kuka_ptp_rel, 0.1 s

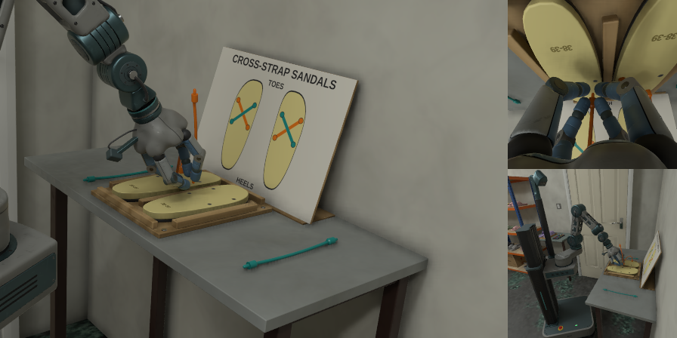R joints -41 77 9 133 -1 3 -43, 532 -140 73, 46 -32 -83, 89 19 42, 16, tips 0 -18 158, 18 0 158, 0 17 159, -17 0 159. Torso joints 530. Base. Camera -614 -606 490, 92 26 -30, 30 -95 10

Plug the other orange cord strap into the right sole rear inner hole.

PTP_REL {A1 -0.10, A2 -0.30, A3 0.00, A4 0.10, A5 0.30, A6 0.04, A7 -1.50}
GRIP(1.5)
